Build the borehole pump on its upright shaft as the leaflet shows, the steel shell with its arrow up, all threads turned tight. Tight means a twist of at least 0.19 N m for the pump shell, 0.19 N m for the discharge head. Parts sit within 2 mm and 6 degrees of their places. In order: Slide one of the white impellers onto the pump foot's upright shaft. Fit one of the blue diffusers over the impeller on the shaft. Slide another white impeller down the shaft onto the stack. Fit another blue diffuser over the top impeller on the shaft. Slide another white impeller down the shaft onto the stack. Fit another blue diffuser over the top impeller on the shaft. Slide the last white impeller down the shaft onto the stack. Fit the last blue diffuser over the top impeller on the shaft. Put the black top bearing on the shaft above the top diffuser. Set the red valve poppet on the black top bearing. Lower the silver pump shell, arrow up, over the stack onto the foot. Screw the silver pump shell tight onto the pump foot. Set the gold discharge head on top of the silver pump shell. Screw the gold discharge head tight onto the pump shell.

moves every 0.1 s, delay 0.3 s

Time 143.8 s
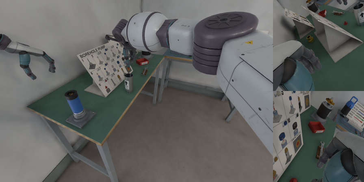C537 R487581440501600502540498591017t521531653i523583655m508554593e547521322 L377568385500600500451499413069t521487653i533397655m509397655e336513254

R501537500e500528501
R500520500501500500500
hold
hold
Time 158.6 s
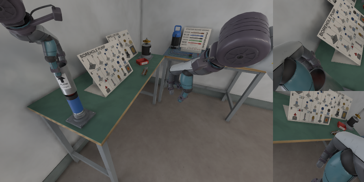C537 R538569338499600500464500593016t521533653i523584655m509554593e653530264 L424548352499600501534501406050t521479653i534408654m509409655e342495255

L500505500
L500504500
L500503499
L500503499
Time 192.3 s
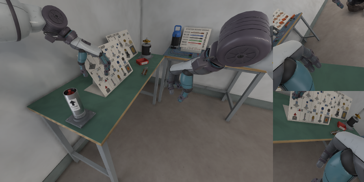C537 R538568338500600500464500593016t521533653i523584655m509554593e653530264 L451566380499600501404499473078t521492653i534393655m509393655e360494284

hold
hold
hold
hold
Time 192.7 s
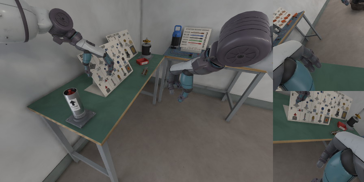C537 R538568338499600500464500593016t521533653i523584655m509554593e653530265 L453568383499600502404500471078t521492653i534393655m509393655e363494288

L500501500
hold
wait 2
B501501499
B503505495
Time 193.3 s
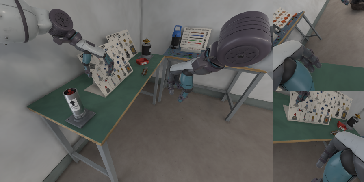C537 R538568338499600500464500593016t521533653i523584655m509554593e653530264 L453568383499600502404500471078t521492653i534393655m509393655e363494288

B507511489
B511518483
B516523478
B519528474
B522531469
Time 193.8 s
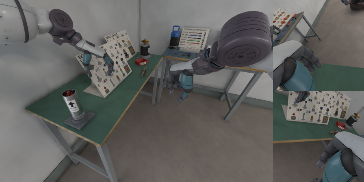C537 R538568338499600500464500593016t521533653i523584655m509554593e653530265 L453568383499600502404500471078t521492653i534393655m509393655e363494287

B523534466
B525536464
B526538463
B526538463
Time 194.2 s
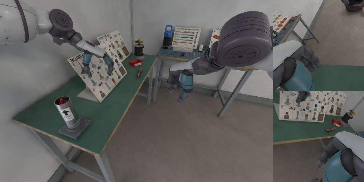C537 R538568338499600500464500593016t521533653i523584655m509554593e654530265 L453568383499600502404500471078t521492653i534393655m509393655e364494285

L500501501 B526537463
B524535465
B522532468
B519529472
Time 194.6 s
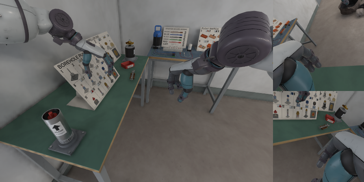C537 R538568338499600500464500593016t521533653i523584655m509554593e654530265 L453568383499600502404500471078t521492653i534393655m509393655e364494285

B517524476
B513519481
B509514487
B505508493
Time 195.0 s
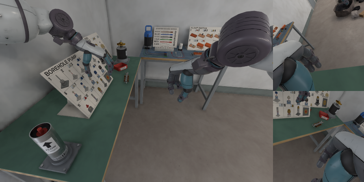C537 R538568338499600500464500593016t521533653i523584655m509554593e654530264 L453568383499600502404500471078t521492653i534393655m509393655e364494288

hold
hold
hold
hold
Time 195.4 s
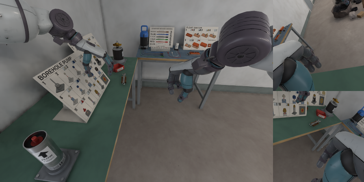C537 R538568338499600500464500593016t521533653i523584655m509554593e654530264 L453568383499600502404500471078t521492653i534393655m509393655e364494287

hold
hold
hold
hold
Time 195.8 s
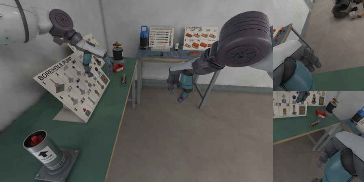C537 R538568338499600500464500593016t521533653i523584655m509554593e653530265 L453568383499600502404500471078t521492653i534393655m509393655e363494288

L491488504500495500500
L482475509500490500500
L473462515500485500500
L469458519500483500500
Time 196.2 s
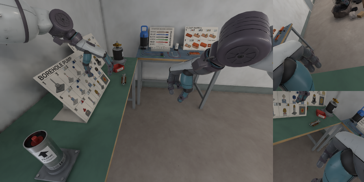C537 R538568338499600500464500593016t521533653i523584655m509554593e653530264 L452567383499600502405500469078t521492653i534393655m509393655e363493287

L466457523500481500500
L465460526500480500500
L464463527500480500500
L461466527500480501500e509480494
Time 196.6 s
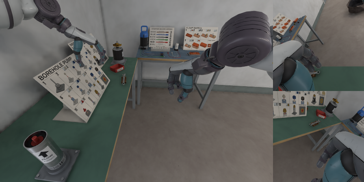C537 R538568338499600500464500593016t521533653i523584655m509554593e653530265 L440551391499600501414500448078t521492653i534393655m509393655e362487282

L458471527500480501500
L455476527501480501500
L450486527501480501500
L447495526500482501500
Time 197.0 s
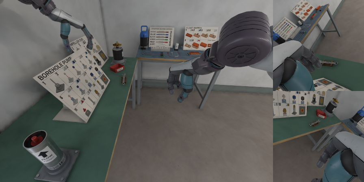C537 R538568338499600500464500593016t521533653i523584655m509554593e653530265 L425537402500600500432500427078t521492653i534393655m509393655e364480279

L447507525500484501500
L450518525500487501500e502508509
L456529525501490501500e502513513
L463537525501493501500
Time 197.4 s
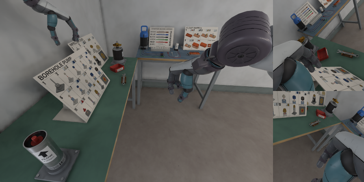C537 R538568338499600500464500593016t521533653i523584655m509554593e653530265 L407533411500600500450500413078t521492653i534393655m509393655e365479280

L471546525500495501500
L478550524
L485556521
L490558518
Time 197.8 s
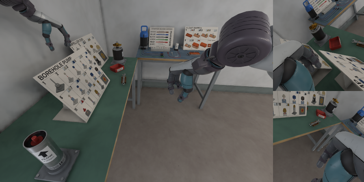C537 R538568338499600500464500593016t521533653i523584655m509554593e653530265 L390544421500600500462500407078t521492653i534393655m509393655e366485285

L494559514501501500500
L497559511501503500500e502529514
L498559508501504500500e499533511
L500556506e496536509
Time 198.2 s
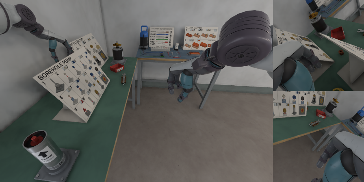C537 R538568337499600500464500593016t521533653i523584655m509554593e653530264 L384566429500600499463499407078t521492653i534393655m509393655e368497293

L499548503500503500500
L500537501
L500530500501502500500
L501524500501501500500
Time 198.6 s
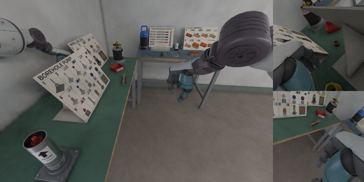C537 R538569338499600500464500593016t521533653i523584655m509554593e653530264 L384589432500600499460500408078t521492653i534393655m509393655e367511299

L500515500
L500506500
hold
hold
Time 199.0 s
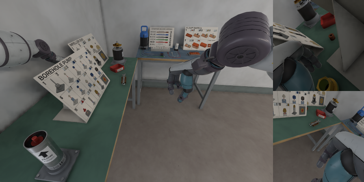C537 R538569338499600500464500593016t521533653i523584655m509554593e653530264 L384602433500600500457500410078t521492653i534393655m509393655e367519301

hold
hold
L500508501
L500516501
L500522500
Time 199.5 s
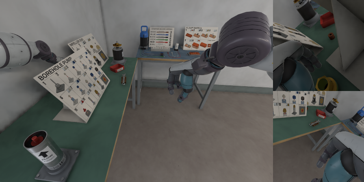C537 R538569338499600500464500593016t521533653i523584655m509554593e653530265 L384602433500600500457500410078t521492653i534393655m509393655e367520301

L500521500t500499500m500502500
L499521500t500495500i500503500m500505500
L500519500t500492500i500507500m500509500
L500513500t500489500i500510500m500511500
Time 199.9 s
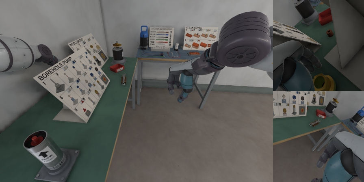C537 R538569338499600500464500593016t521533653i523584655m509554593e653530264 L384608433500600500457500410078t521492653i534393655m509393655e367522302

Lt500489500i500510500m500511500
Lt500490500i500510500m500506500
Lt500498500i500506500m500505500
Lt500501499i500502499m500502499
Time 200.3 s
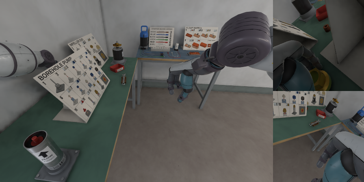C537 R538569338499600500464500593016t521533653i523584655m509554593e653530264 L384615433500600500457500410060t521482654i534401655m509403655e368526303

Lt501492499i499506499m499507498
Lt501480497i499510498m499511497
Lt502472494i498513497m499513496
hold
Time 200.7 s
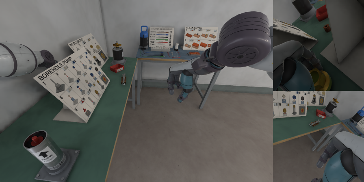C537 R538569338499600500464500593016t521533653i523584655m509554593e653530264 L384615433500600500457500410051t521480653i534407655m509408654e368527303

L499498499t502473494i499514497m500514496
L499497499t502475495
Li499514498
Lt501476496i498513498m500513497
Lt501478496i498512498m500512497
Lt501479496
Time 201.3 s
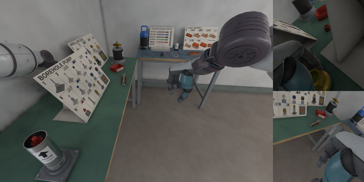C537 R538569338499600500464500593016t521533653i523584655m509554593e653530264 L383615433500600500457500410049t522478653i534408654m509409654e367526303

L501489500t501481497i499510498m500510497
L501473500t501482497
L500455501500499500500t501483497i499509498
L499442500500497500500i499509499m499509498e500468494
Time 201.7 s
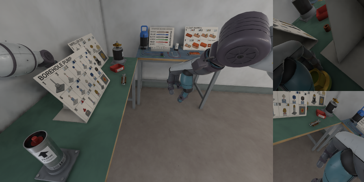C537 R538569338499600500464500593016t521533653i523584655m509554593e653530264 L383614433500600500457500410050t521479653i534408655m509409655e367526303

L499438497500493500500e499460489
L500438490500488500500e496452483
L502440484500485500500e496447478
L504441481500484500500
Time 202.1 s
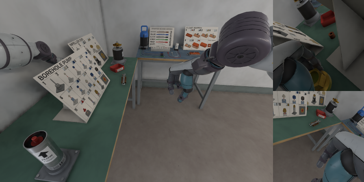C537 R538568338499600500464500593016t521533653i523584655m509554593e654530264 L383600433500600500459500409050t521479653i534409655m509409655e367518301

L506442478500486500500
L505444474499489500500t501484498
L502452472499493501500i499508499
L499464472t501485498m500508498
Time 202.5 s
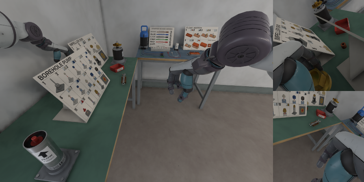C537 R538568338499600500464500593016t521533653i523584655m509554593e654530264 L384576428500600501477501403050t521479653i534408655m509409655e365498292

L498479478499499500500e494483479
L498491489
Lt501485498
hold
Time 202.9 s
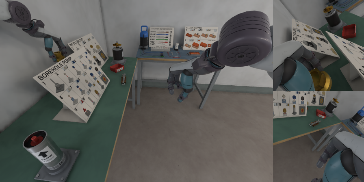C537 R538568338499600500464500593016t521533653i523584655m509554593e653530264 L384557417500600501488501401050t521480653i534409655m509409655e363483280

Lt501486498i499507498m500507498
hold
hold
L501497499t501483498i499508499m500508498
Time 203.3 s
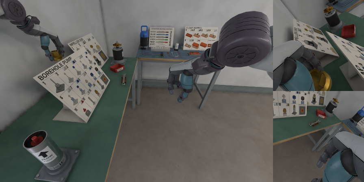C537 R538569337499600500464500593016t521533653i523584655m509554593e653530264 L384555414500600500488500401050t521480653i534409655m509409655e362481277

L501498499t501481497i498509499m500509497
hold
Lt501482497
Lt501483497
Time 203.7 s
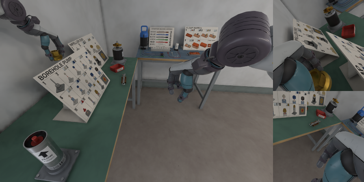C537 R538568338499600500464500593016t521533653i523584655m509554593e653530264 L384555414500600500488500401050t521480653i534408655m509409655e363481277

hold
hold
B498497503
B495492508
B491485514
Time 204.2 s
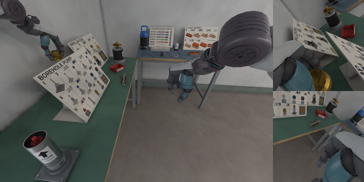C537 R538568338499600500464500593016t521533653i523584655m509554593e653530264 L384555414500600500488500401050t521480653i533409655m509410655e362481277

B487479518
B483474523
B481470528
B479466532
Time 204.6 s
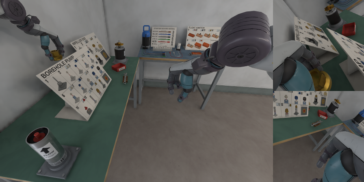C537 R538569337500600500464500593016t521533653i523584655m509554593e653530264 L384556414500600499488500401050t521480653i533409655m509410655e363481278

B477463534
B476461535
B476461536
B476461536
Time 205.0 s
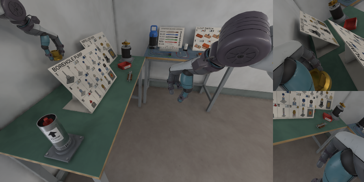C537 R538568338499600500464500593016t521533653i523584655m509554593e653530264 L384555414500600500488500401050t521480653i533409655m509410655e362481280

B477462535
B478464532
B481468529
B483473525
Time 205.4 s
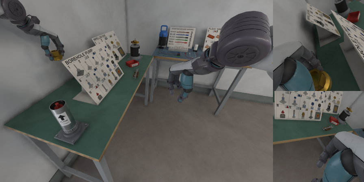C537 R538568338499600500464500593016t521533653i523584655m509554593e653530265 L384555414500600500488500401050t521480653i533409655m509410655e362481277

B486477521
B489483516
B493489511
B496495505
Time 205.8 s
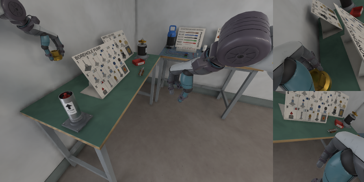C537 R538568338499600500464500593016t521533653i523584655m509554593e653530265 L384555414500600500488500401050t521480653i533409655m509410655e362481277

hold
hold
hold
hold
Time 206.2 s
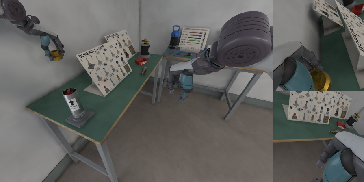C537 R538568338499600500464500593016t521533653i523584655m509554593e653530265 L384555414500600500488500401050t521480653i533409655m509410655e362481277

hold
L509496487500496500500
L517495474500493500500
L526492462500490500500
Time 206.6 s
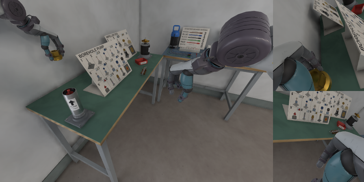C537 R538568338499600500464500593016t521533653i523584655m509554593e653530264 L384555414500600500488500401050t521480653i533409655m509410655e362481277

L529492455500488500500e506466469
L531493453500487500500e498477468
L531495453499487500500e491488470
L530495455499487500500e495487473
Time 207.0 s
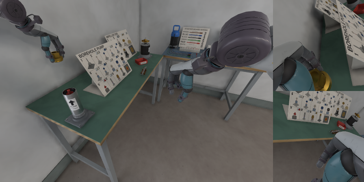C537 R538568338499600500464500593016t521533653i523584655m509554593e653530264 L392554401500600500501500400050t521480653i533409655m509410655e364469267

L530496455499487500500e495491476
L532497454499487501500e498491479
L532499453499487500500e494498483
L531501454499487500500e499494487
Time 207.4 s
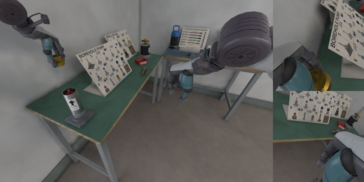C537 R538569338499600500464500593016t521533653i523584655m509554593e654530264 L403553384500600501517501402050t521480653i533409655m509410655e363465258

L530506455499487500500e504491491
L528514458499487500500e502498500
L526521463499488500500e502502507
L516527475498490500500
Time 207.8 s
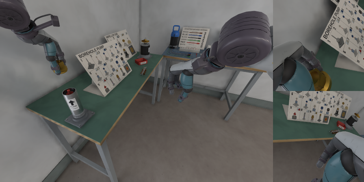C537 R538568338499600500464500593016t521533653i523584655m509554593e653530264 L415553366500600501535501406050t521480653i533409655m509410655e360462250

L508526488498493500500
L503517496
L501506499499499500500
hold
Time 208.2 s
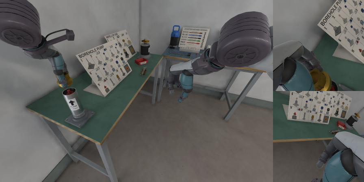C537 R538569338499600500464500593016t521533653i523584655m509554593e653530265 L423563352500600501550501414050t521480653i533409655m509410655e363461253

hold
hold
hold
Lt500483498m500508498
